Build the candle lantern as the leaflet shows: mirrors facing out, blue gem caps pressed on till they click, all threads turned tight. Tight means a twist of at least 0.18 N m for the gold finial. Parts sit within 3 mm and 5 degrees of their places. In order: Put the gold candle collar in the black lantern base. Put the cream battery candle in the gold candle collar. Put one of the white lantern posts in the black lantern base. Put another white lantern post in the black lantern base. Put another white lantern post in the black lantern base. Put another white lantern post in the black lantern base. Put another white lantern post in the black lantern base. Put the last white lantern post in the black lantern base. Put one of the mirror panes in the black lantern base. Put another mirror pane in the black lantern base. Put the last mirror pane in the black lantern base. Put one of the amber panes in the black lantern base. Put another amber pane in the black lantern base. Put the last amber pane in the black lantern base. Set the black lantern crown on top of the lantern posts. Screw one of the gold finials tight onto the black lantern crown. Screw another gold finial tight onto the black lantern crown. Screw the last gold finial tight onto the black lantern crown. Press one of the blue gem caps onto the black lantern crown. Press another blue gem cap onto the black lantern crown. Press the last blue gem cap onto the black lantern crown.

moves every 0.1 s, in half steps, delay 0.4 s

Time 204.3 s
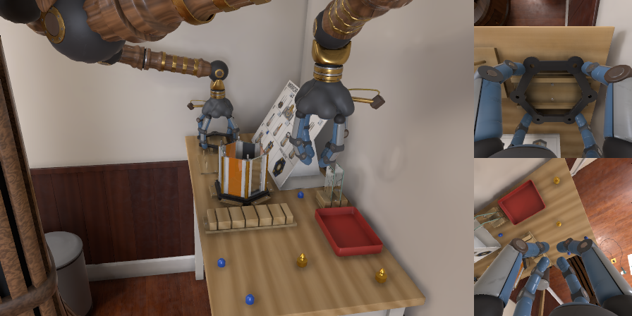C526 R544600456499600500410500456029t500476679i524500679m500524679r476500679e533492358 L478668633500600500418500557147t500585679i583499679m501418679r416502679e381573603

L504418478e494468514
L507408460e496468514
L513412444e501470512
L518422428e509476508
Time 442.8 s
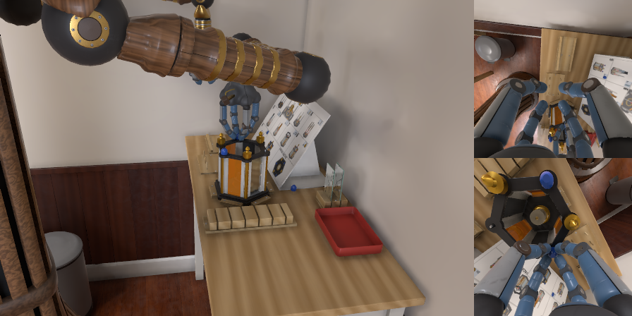C526 R500630558500600500465500594017t500481679i519500679m500518680r483500680e532556458 L466600615500600500548500588039t500529679i529500679m500471679r471500678e362518616

hold
R499500498i487499493
R499504498i486499492m500485491r513500492
R499506498t500512494i485499492m500484491r514500492
R499506498
R499508498
hold
R499504498i488500493
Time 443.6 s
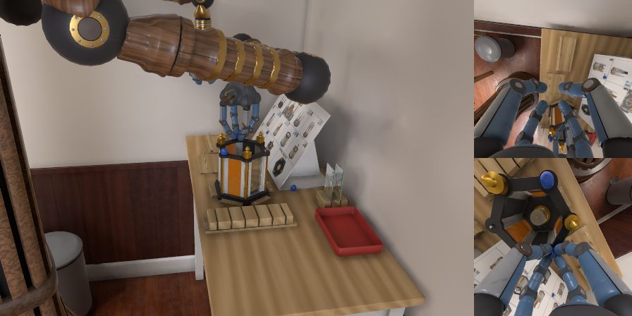C526 R500630558500600500465500594014t500483679i518500679m500517679r483500678e532556458 L466600615500600500548500588039t500529679i529500679m500471679r471500678e362518616

R499498496
R499496496
R499494496
R499492496t500510494
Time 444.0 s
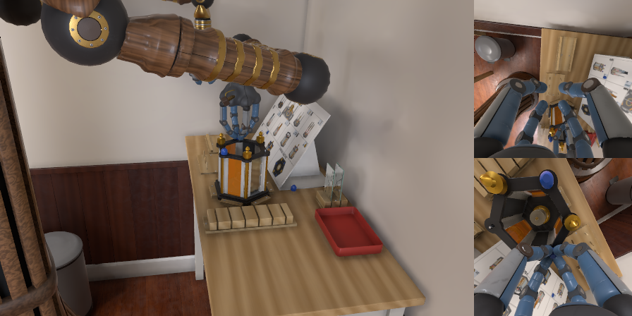C526 R500630558500600500465500594008t500485679i514500677m499513677r487499676e532556459 L466600615500600500548500588039t500529679i529500679m500471679r471500678e362518616

hold
hold
Rt500509495i490499494m501490494r509501495
R499498496t500503498i496500498m500496498r503500498
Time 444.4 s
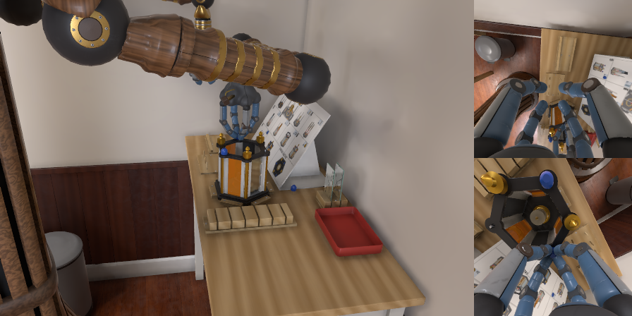C526 R500630558500600500465500594010t500484679i516501678m499514678r486499677e532556458 L466600616500600500548500588039t500529679i529500679m500471679r471500678e362518616

Rt500500499i499500500m500499500r500500499
Rt500500499i500500499m500500499r500500499
Rt500500499i501500499m500501499r500500499
R499496498t500499500i501500499m500501499r499500500
R501476498501498502500t500495499i505500499m501505499r495500500
R503452495t500491499i509499500m501509500r489501501
R509428487501498502500t500493499i507499501r491501501e513468494
